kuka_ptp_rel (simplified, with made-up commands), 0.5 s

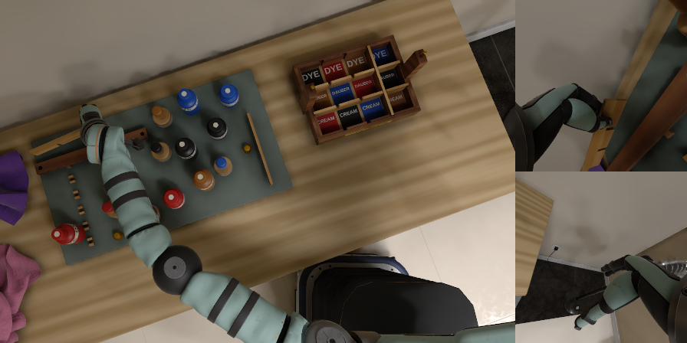R joints 126 121 -97 130 -124 89 -152, 419 -404 1052, 0 0 -100, 96 -30 0, 81, tips 13 -10 103, 18 89 104, 3 90 105. L joints 61 80 -56 39 87 -50 8, 549 751 880, -14 41 -90, -94 -34 0, 1, tips 13 -33 104, 17 -47 105, 3 -46 105. Torso joints 181. Base. Camera 315 356 1978, 12 0 -99, 1 -100 0

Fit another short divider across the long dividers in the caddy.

L: PTP_REL {A1 0.75, A2 3.67, A3 0.94, A4 5.16, A5 0.46, A6 -2.93, A7 1.20}
L: GRIP(0.0)
